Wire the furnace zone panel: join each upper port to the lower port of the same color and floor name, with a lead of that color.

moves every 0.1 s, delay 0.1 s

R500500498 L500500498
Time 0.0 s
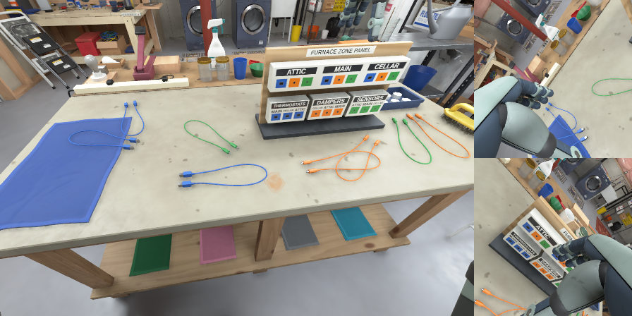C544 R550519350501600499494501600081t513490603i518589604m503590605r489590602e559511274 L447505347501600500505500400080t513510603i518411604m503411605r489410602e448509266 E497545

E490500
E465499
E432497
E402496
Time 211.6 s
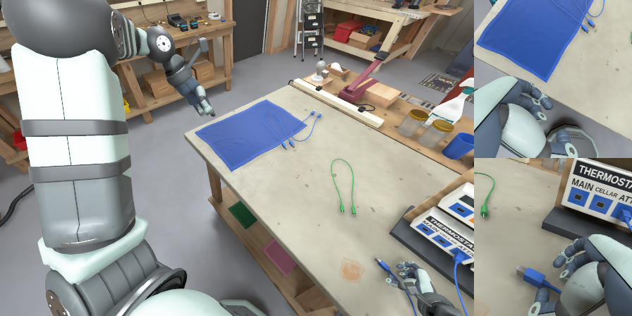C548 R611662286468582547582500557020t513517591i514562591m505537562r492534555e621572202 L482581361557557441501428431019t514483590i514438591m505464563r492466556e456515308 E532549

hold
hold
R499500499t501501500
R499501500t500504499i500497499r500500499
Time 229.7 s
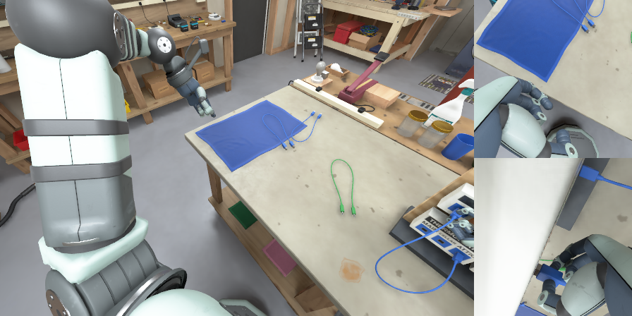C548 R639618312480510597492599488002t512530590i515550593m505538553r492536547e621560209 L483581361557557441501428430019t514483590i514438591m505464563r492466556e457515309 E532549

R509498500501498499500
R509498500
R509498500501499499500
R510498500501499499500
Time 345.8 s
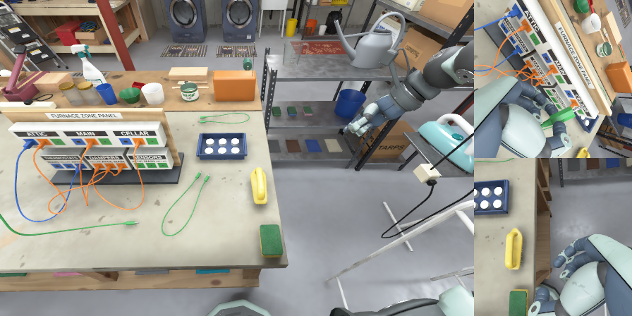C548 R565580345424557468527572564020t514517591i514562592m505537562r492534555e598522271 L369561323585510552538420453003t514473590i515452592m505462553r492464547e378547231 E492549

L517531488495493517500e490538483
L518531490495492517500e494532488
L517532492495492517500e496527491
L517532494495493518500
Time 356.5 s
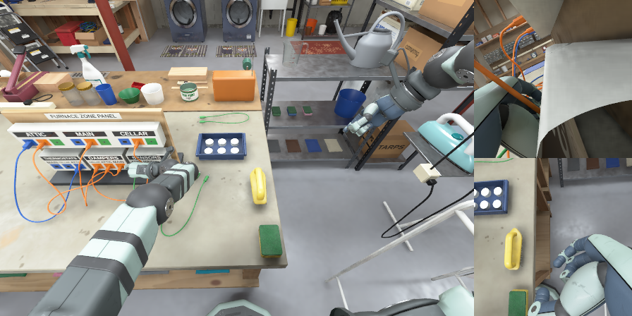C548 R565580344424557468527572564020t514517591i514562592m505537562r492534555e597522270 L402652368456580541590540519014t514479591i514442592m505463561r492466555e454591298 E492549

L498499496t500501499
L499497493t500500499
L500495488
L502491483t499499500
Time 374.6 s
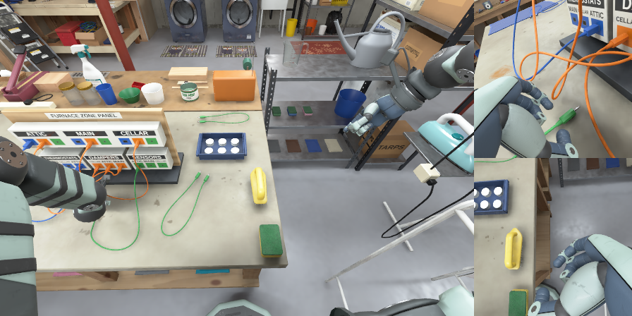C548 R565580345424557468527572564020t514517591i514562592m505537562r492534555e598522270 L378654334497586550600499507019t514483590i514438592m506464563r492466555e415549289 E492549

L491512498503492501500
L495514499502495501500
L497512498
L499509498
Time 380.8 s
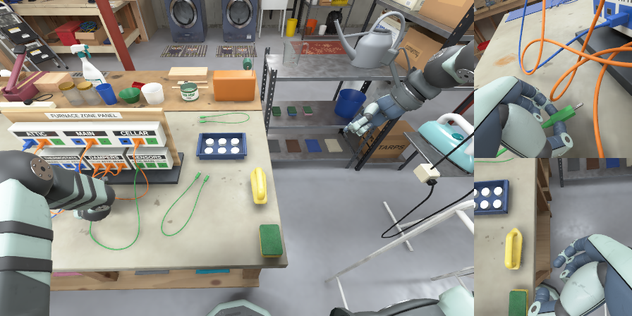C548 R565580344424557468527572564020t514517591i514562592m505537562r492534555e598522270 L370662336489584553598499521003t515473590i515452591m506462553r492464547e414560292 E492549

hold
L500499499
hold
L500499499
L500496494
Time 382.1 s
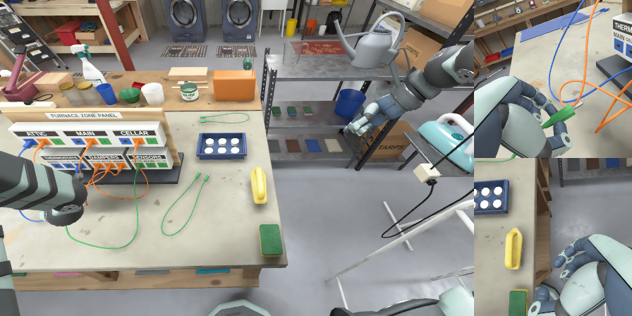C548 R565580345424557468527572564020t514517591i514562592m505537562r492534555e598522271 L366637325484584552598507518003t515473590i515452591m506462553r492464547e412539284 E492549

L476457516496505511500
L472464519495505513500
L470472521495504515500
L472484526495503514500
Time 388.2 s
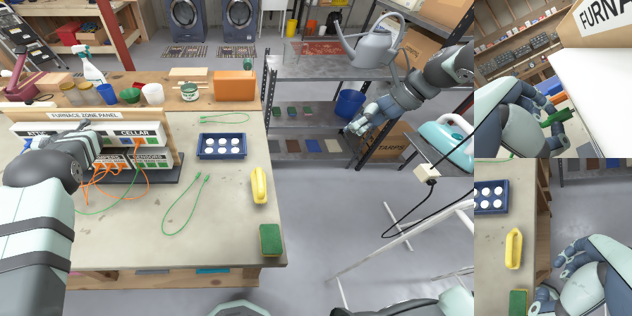C548 R565580345424557468527572564020t514517591i514562592m505537562r492534555e598522271 L344618366457580541590541514001t513472590i516453591m506462552r492463547e422564297 E492549

L504499506
L504500506
L503501507
hold
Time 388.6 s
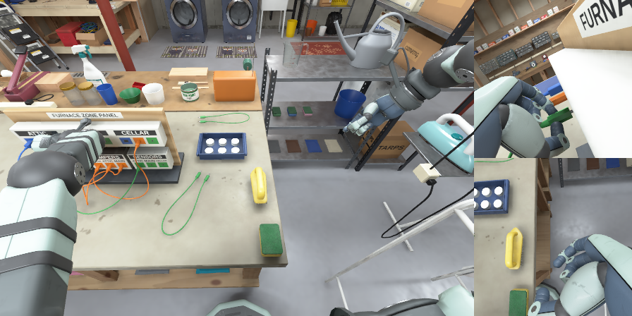C548 R565580345424557468527572564020t514517591i514562592m505537562r492534555e598522272 L344618367456580542590541515001t512471589i516453591m506462552r492463547e422565298 E492549

L502501506
L502501504
L502501504
hold
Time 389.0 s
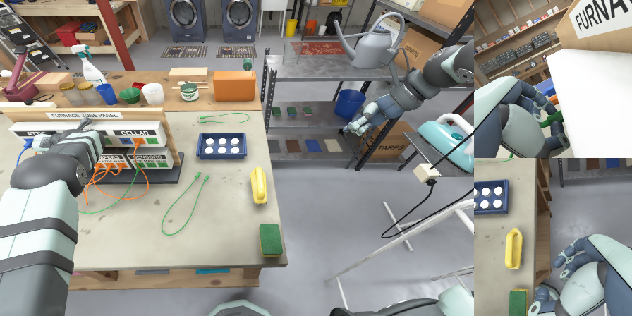C548 R565580345424557468527572564020t514517591i514562592m505537562r492534555e598522272 L344618367456580542590541515001t512471589i516453591m506462552r492463547e422566297 E492549

hold
Lt507482490
L500500500500500500500
hold
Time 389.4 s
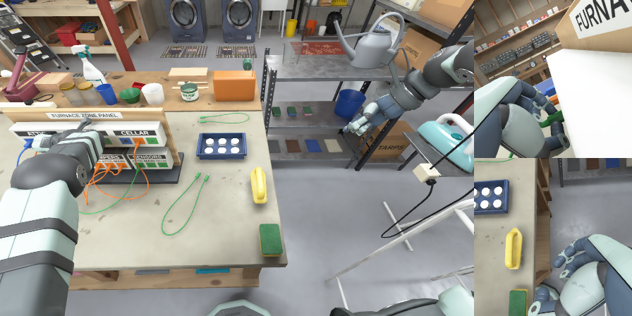C548 R565580345424557468527572564020t514517591i514562592m505537562r492534555e598522272 L344618367456580542590541515001t513471589i516453591m506462552r492463547e422567298 E492549

L502501502
hold
L502501500500501499500t505483491i503516490
Lt502492496i501508496
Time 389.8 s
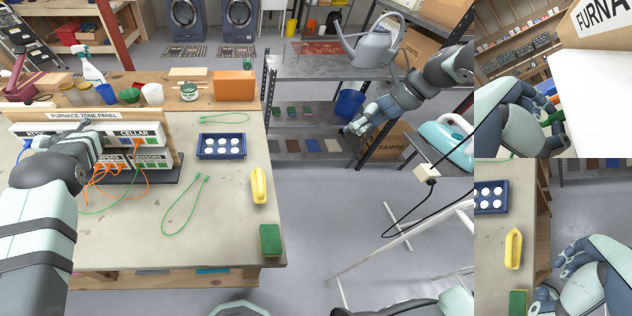C548 R565580345424557468527572564020t514517591i514562592m505537562r492534555e598522271 L344618367456580542590542516001t514472590i516453591m506462552r492463547e422566297 E492549

L502501500t499500500i500501500
Lt500501500i500500499
Li500500499
Lt501501500
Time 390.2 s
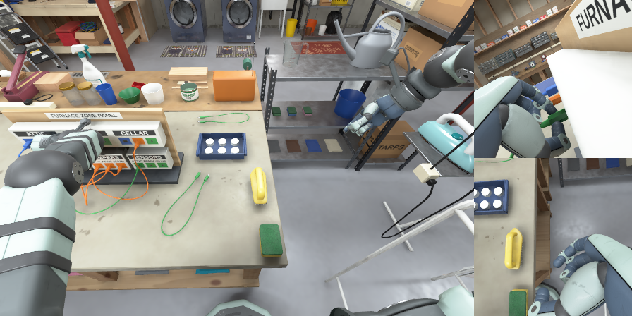C548 R565580345424557468527572564020t514517591i514562592m505537562r492534555e598522271 L344618366457580542590541515003t513473590i515451592m506462552r492463547e422564296 E492549

Lt500502500i500499500
Lt500507501i499495500m500500502r500501501
Lt500506501i499493500m500501505r500501504
Lt501503500i499493500m500502506r500501504
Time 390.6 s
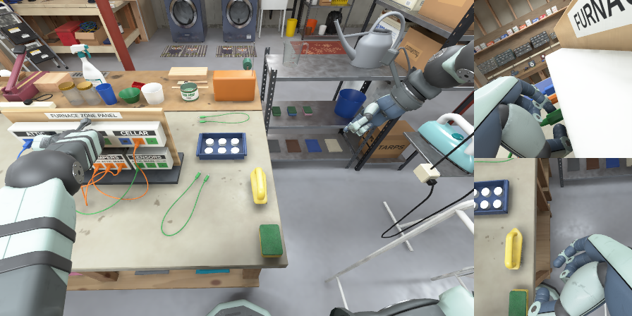C548 R565580344424557468527572564020t514517591i514562592m505537562r492534555e598522270 L344619366457580542590541515010t513477590i515447591m506463554r492464548e422564296 E492549

Lt501500500i500497500m500501506r500501505
L500497496t501499500m499500505r500501504
L501496494i500501500r500501504
L502494489
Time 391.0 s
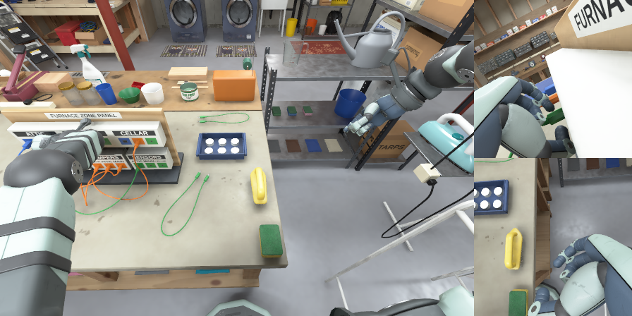C548 R565580344424557468527572564020t514517591i514562592m505537562r492534555e598522270 L345618366457580542590541515012t514478591i514442591m505464561r492465554e422564296 E492549

L503492484
L504489476
L505487468
L505487460
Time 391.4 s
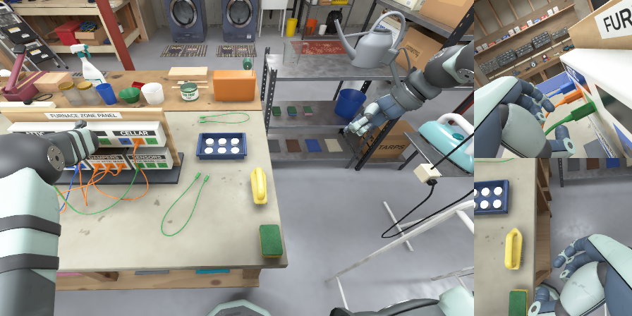C548 R565580344424557468527572564020t514517591i514562592m505537562r492534555e598522270 L346614358457580542590541515012t514478591i514443591m505464562r492466555e422553294 E492549

L505488455500499500500
L508489454501499502500
L512488456502498504500t500501500i500499500
L518488464503498505500t499505500i499495500
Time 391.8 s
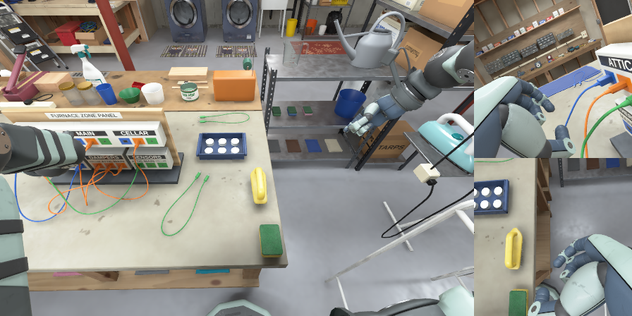C548 R565580344424557468527572564020t514517591i514562592m505537562r492534555e598522270 L350609340455578543589543516012t514478591i514443591m505464562r492466555e421537286 E492549

L526488473505498507500
L534492484505498506500
L540497494504500504500i500499500
L544503502502502501500
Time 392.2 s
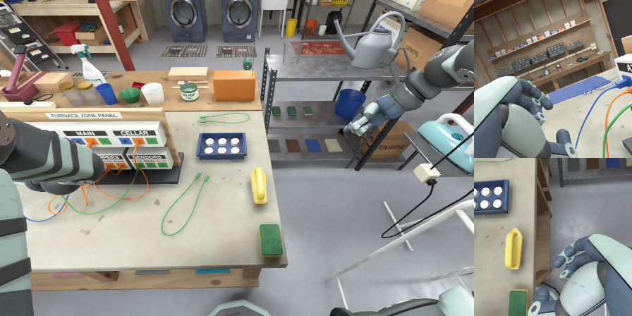C548 R565580345424557468527572564020t514517591i514562592m505537562r492534555e598522271 L363605330447571547585549521019t514483591i514438591m505464562r492466555e428531285 E492549

L546509508500504498500
L547514510499505496500
L547516510499506495500
L546517511499507495500
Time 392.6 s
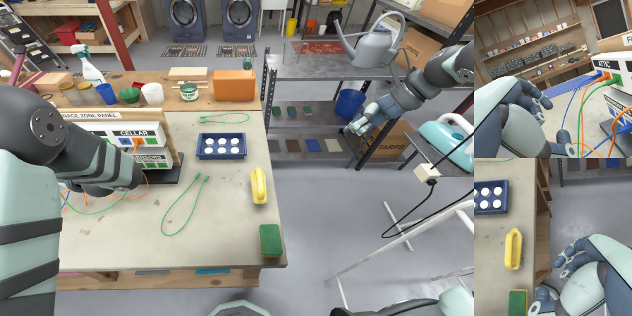C548 R565580345424557468527572564020t514517591i514562592m505537562r492534555e597522270 L384609334453572550587546516019t513483591i514438591m505464562r492466555e440532288 E492549

L546517511499507495500
L546518511499507495500
L546520511499507496500
L546520511500507496500
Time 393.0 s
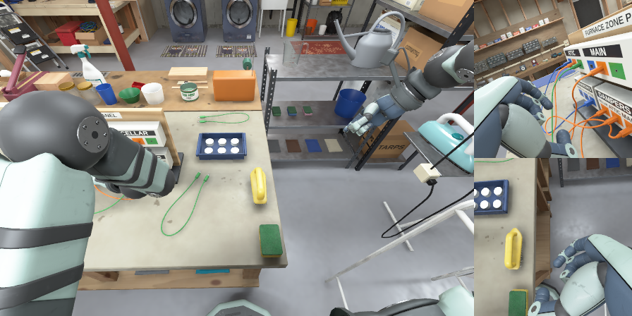C548 R565580345424557468527572564020t514517591i514562592m505537562r492534555e597522270 L405617340463576554591540506019t513483591i514438591m505464562r492466555e450535290 E492549

L545521511499507495500
L544522512499508494500
L543524513499508494500e506517507
L542524514499508493500e502519508
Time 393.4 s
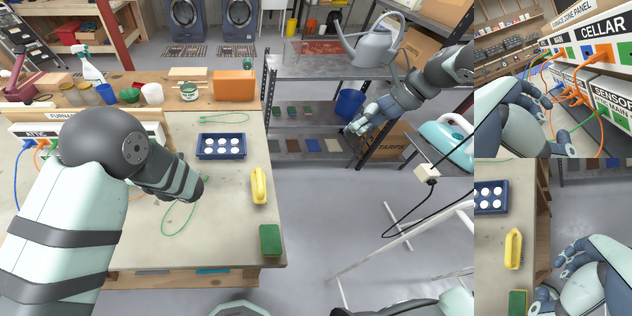C548 R565580345424557468527572564020t514517591i514562592m505537562r492534555e597522270 L426627346475579556594533495019t513483591i514438591m505464562r492466555e459541292 E492549

L540525516498509491500e501517507
L540526517498510490500e497519508
L539526518498509490500e494520508
L538526518497509490500e493523508
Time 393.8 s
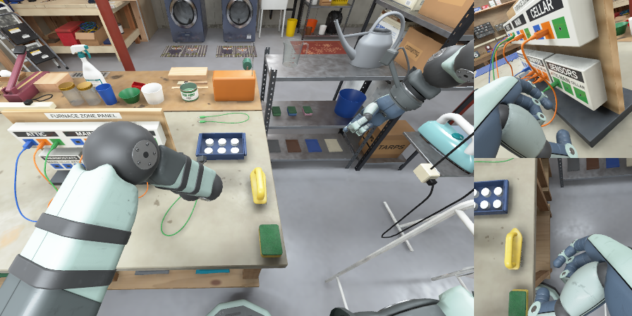C548 R565580345424557468527572564020t514517591i514562592m505537562r492534555e597522270 L445639354493583556596520481019t513483591i514438591m505464562r492466555e459549296 E492549

L539526519497509490500e491526508
L536527517498509490500e494527507
L531527514498508491500e496528506
L523526510499506493500e496527504
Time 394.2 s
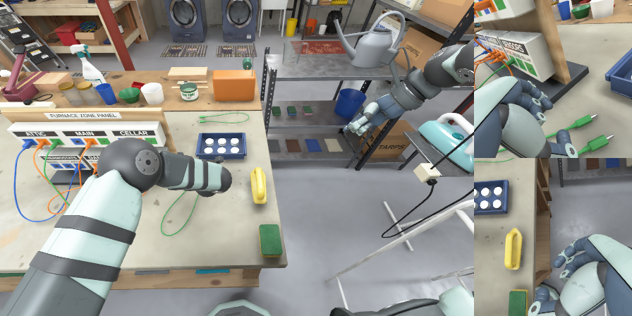C548 R565580344424557468527572564020t514517591i514562592m505537562r492534555e597522270 L462651363513584552595505468019t513483591i514438591m505464562r492466555e457560299 E492549

L514523506500503496500e502525502
L507518502500502498500
L502512500
L499506499
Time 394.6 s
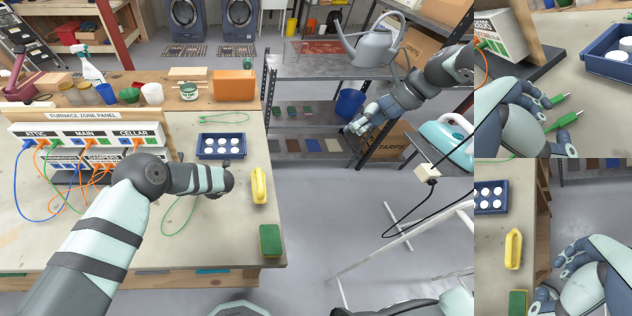C548 R565580344424557468527572564020t514517591i514562592m505537562r492534555e597522270 L468660366520584550593500464019t513483591i514438591m505464562r492466555e457570300 E492549

hold
hold
Lt500499500
Lt501496500i501504500
L499500499t500498499i500502499
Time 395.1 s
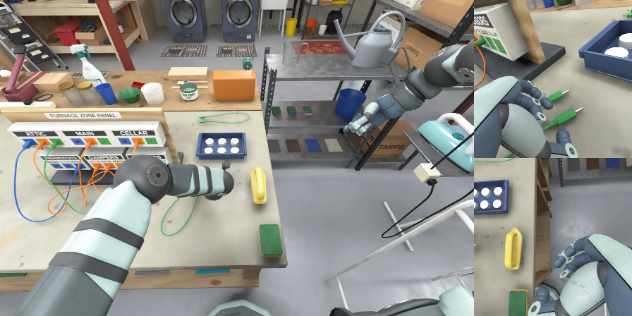C548 R565580344424557468527572564020t514517591i514562592m505537562r492534555e597522270 L468661366520584551593500464019t514482591i514438591m505464562r492466555e457571300 E492549

L498502500t500501500i499500500
L497503501t500499500i500501500
L496503502t500498500i500504500r500500499
L496502502t500501500i500500501r500501500
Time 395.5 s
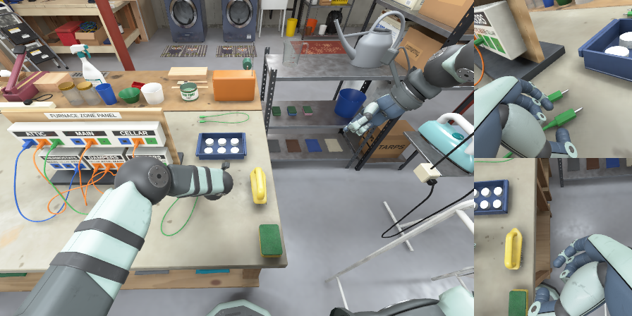C548 R565580344424557468527572564020t514517591i514562592m505537562r492534555e597522270 L467662367520584551593500464016t514481590i514441591m505464562r492466555e457572300 E492549

L497502501t501500500i500500501
L497503501i500499500r500500501
L497503501t500498500i500501500
L498504500t500499500
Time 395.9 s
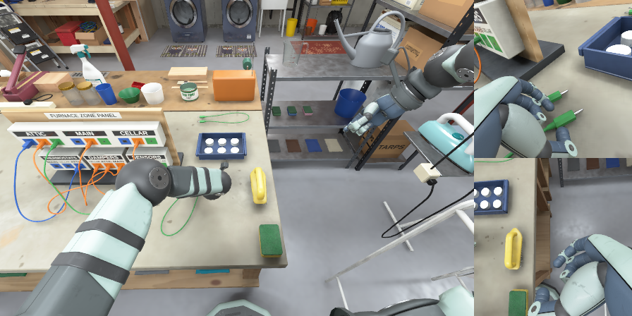C548 R565580344424557468527572564020t514517591i514562592m505537562r492534555e597522270 L466664368520584551593500464015t514480590i514441592m505464562r492466556e456574300 E492549

L499504499
L499504498
L499504499
L500504499
